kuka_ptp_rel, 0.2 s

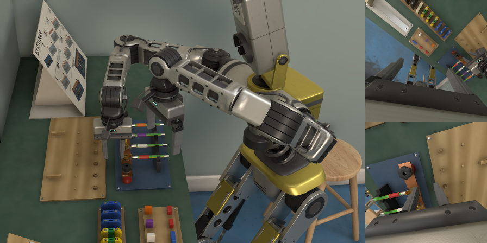R joints 88 55 -88 112 -91 90 -7, 410 -222 69, 0 1 -100, 90 -44 0, 38. L joints 131 18 -100 84 -52 98 -114, 402 46 311, 0 0 -100, 0 -100 0, 110. Torso joints 333. Base. Camera 986 986 1152, -46 -67 -58, -84 54 4

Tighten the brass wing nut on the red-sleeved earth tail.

R: PTP_REL {A1 -0.27, A2 3.59, A3 0.24, A4 3.21, A5 0.00, A6 0.05, A7 -0.38}
R: GRIP(37.8)
L: PTP_REL {A1 -0.03, A2 0.12, A3 -0.01, A4 0.05, A5 -0.02, A6 -0.01, A7 -0.07}
